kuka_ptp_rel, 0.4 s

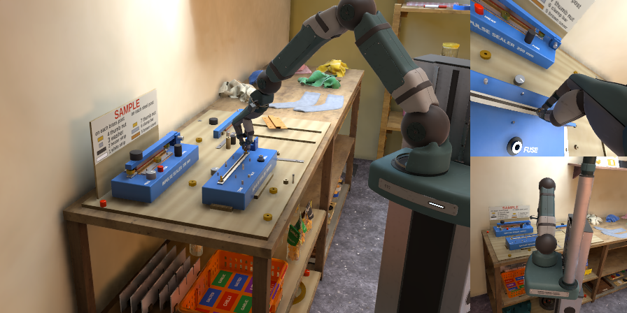R joints 84 34 102 17 0, 140 -564 103, -2 17 -99, 11 -98 -17, 0, tips 15 38 124, 16 53 126, 7 44 68. Torso joints 642. Base. Camera 1235 595 701, -62 -69 -37, -74 67 1

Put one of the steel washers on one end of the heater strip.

PTP_REL {A1 -0.02, A2 -0.72, A3 -0.31, A4 1.05, A5 0.02}
